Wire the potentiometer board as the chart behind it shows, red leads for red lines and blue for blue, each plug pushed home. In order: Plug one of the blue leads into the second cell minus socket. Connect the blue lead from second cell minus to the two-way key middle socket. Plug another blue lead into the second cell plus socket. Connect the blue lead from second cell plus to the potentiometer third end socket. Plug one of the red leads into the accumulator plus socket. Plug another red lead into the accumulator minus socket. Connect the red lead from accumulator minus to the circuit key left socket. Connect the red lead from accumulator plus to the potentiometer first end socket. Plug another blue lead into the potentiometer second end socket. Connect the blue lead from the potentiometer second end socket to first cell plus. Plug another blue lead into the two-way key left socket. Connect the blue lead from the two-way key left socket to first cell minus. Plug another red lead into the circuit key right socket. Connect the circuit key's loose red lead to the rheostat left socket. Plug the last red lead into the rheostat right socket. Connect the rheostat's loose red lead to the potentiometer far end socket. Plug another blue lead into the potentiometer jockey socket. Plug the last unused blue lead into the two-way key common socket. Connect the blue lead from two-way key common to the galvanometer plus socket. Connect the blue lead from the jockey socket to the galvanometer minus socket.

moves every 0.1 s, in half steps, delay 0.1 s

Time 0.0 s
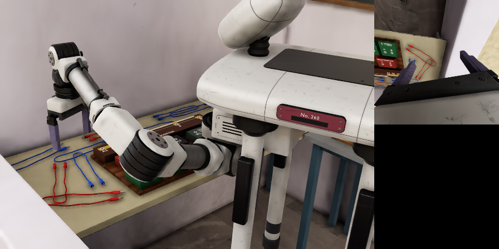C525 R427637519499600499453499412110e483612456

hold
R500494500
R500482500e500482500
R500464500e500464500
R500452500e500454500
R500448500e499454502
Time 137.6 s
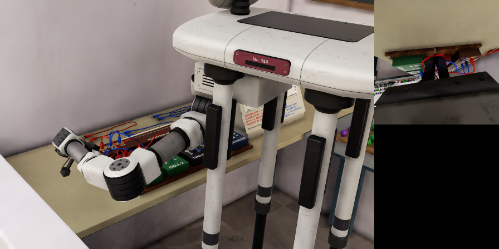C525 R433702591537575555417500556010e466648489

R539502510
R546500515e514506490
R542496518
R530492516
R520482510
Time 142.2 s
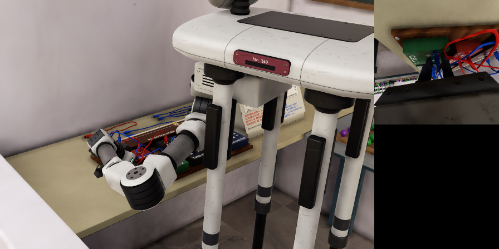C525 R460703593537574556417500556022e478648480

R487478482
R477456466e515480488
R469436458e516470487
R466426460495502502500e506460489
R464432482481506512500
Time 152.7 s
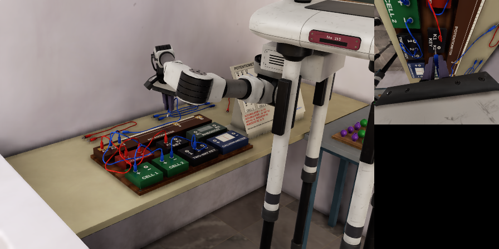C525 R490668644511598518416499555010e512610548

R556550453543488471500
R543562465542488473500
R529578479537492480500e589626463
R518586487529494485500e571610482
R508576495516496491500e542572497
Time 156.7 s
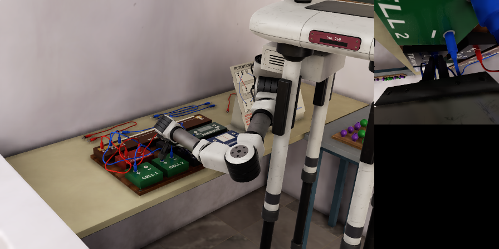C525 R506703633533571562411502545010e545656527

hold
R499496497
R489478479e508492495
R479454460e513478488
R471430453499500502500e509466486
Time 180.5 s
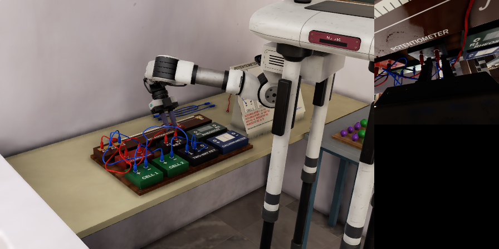C525 R489694664535576446583502556022e487615615

R455418517525492518500
R438430506537490527500
R419442504546488532500
R402462504549486535500
R392482504546486537500
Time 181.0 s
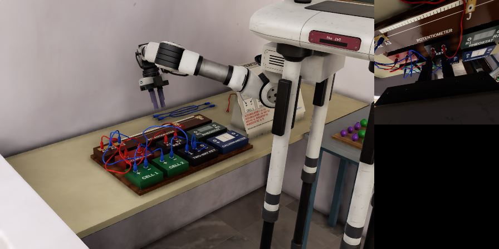C525 R474674669522593470579501562022e490601604

R388506503543488538500
R389526501542488537500
R397548500540488536500
R406564499537488538500
R421578500535488537500
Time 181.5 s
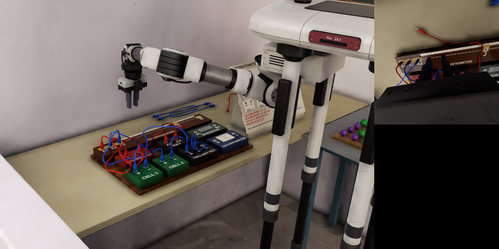C525 R446677669491599509571500571022e493604585

R434586499535488537500
R453592499533488538500
R470592499530490535519
R487578501519494522500
R497560501509498510500
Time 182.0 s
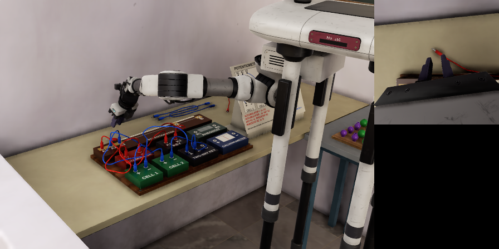C525 R430698669457584534563501577022e493618574

R501534503
hold
hold
hold
hold
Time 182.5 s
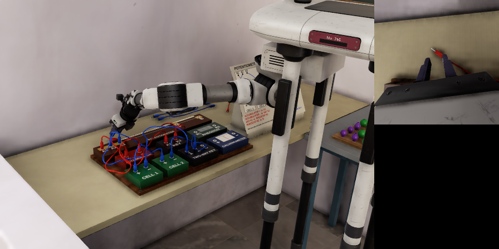C525 R429706669453580537563500578036e493625573

hold
hold
R500500500500500500485
hold
hold
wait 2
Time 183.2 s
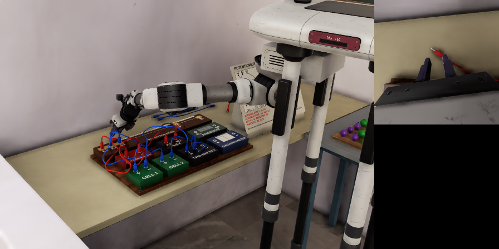C525 R430706669453580537563500578026e493625573

hold
R497502503502490501500
R493506508502476501500
R494506511500474500500
R496502505500484500500
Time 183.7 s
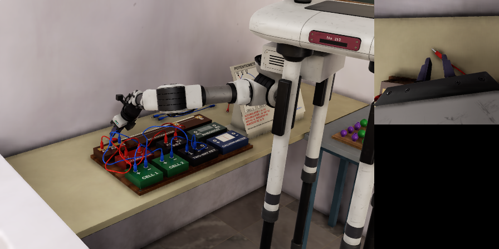C525 R429707670450580533554500584026e493627574

hold
hold
hold
R499502502500496500500
R496504505500486500500
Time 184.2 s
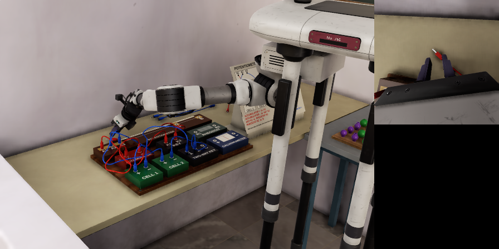C525 R428707670448580530550500586026e492628575

R495506507499480502500
R495506507499476502500
R495506507501474503500
R495504507501472503500
R496506505500472500500
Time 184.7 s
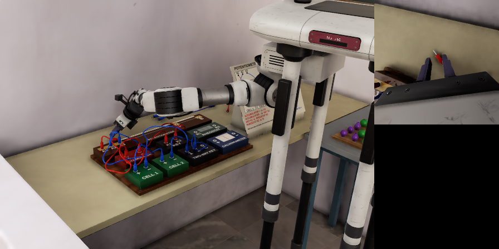C525 R427708672442579519532500595026e490632580

R496508505500470500500
R497508503499470502500
R499508504499476502500
R499510502499482502500
R500512500499486502500
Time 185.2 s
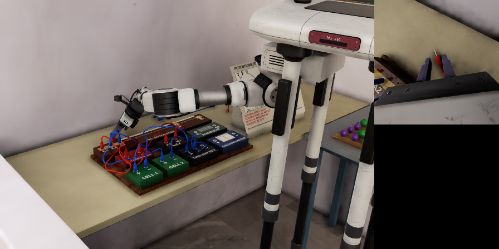C525 R426710673438578505507500600026e488636588

R500512500500488500500
R500512500500488500500
R500512500500488500500
R499512502500492500500
R497510501
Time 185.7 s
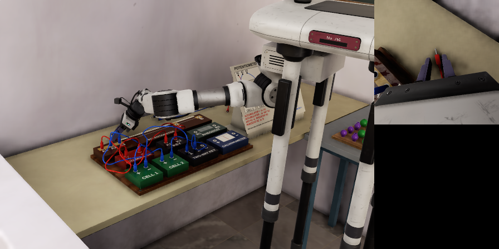C525 R426713673437578498496500600026e488639593

R500512500500498500500
R500512500500498500500
R500512500
R500514500500498500500
R500518500
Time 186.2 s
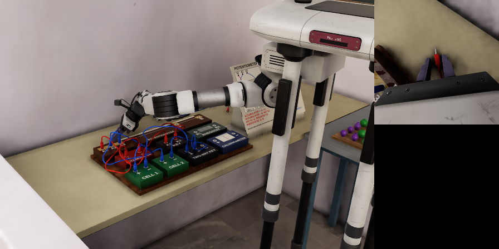C525 R426715673437578497494500600027e488641594

R500502500500500500500
hold
hold
hold
hold
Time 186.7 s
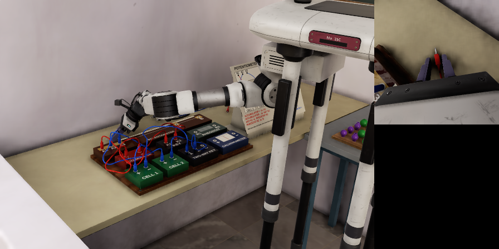C525 R426715673436577496494500600026e488641594

hold
R497504501501500498500
R497506501501500496473
hold
hold
hold
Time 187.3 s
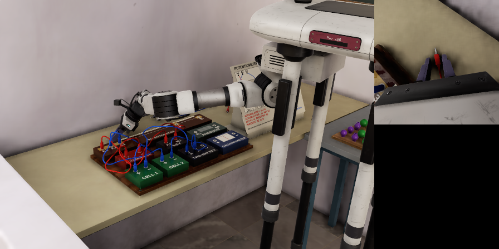C525 R426715673438578496494500600027e488641594

hold
hold
hold
hold
R503474503501504498500
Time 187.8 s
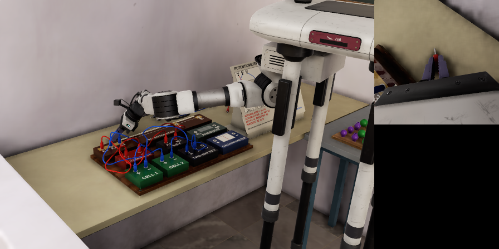C525 R426715673438578496494500600010e488641594

R507438503500508494500
R516408502499522480500
R532398501498540465500
R550398504497548458500
R564404505493550457500
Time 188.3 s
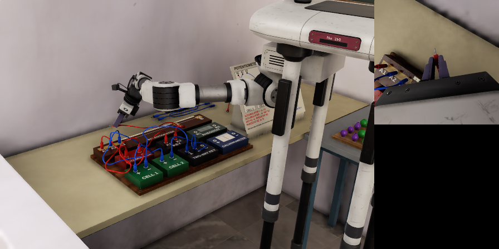C525 R431696674453588506514500599010e488630588

R581412507488550457500
R592420507486548458500
R602434507483548461500
R609446505477546464500
R616458503474546467500
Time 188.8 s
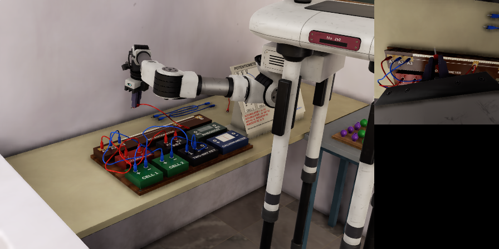C525 R454676675491599507555499584010e489618586

R620466505473546469500
R621480503471544470500
R621492503468544473500e496474562
R619504502464546476500e499468577
R615516501461548479500e504464587
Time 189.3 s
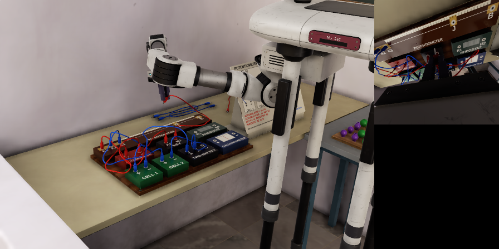C525 R485670677515597479583499556010e488611598

R607530500458550480500e507474601
R594538499457550484500e513480614
R577548499457548488500e518492618
R560556499458546493500e527496621
R541564498461546496500e530516618
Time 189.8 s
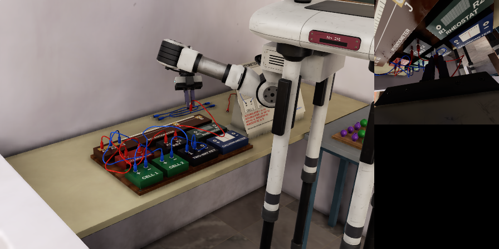C525 R508678677511581442598500518010e491605625

R529568498464542499500e536520610
R515564499478526500500e527522576
R506552500493510502500
R501532498500502500500
hold
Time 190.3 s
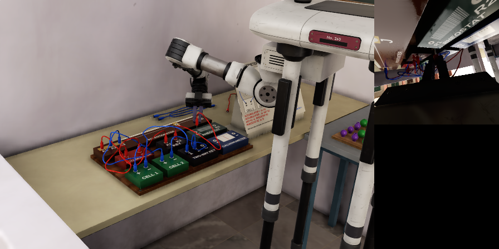C525 R515694676493563423599499490010e497610648

R500500500500500500500
hold
hold
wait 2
R497502503497500501500
R492506503494500504500
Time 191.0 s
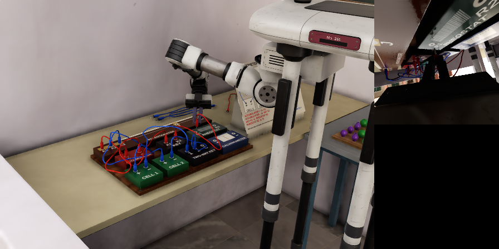C525 R515695676493563423599499490010e497611648

R495508502495500502500
R497510501
R500514500
R500516500
hold
